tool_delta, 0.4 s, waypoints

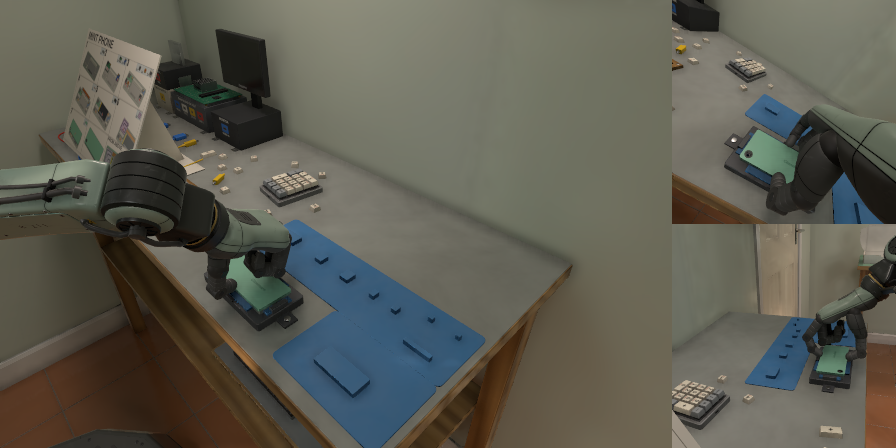R -136 437 497, -9 99 11, 74 -1 68, 31, tips 21 22 133, 21 91 134, 8 54 76, -13 51 68. Camera 461, -1 56 83, 100 2 0

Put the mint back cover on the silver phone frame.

R500500502500500500502t499498503i499501503m500500500r500499501
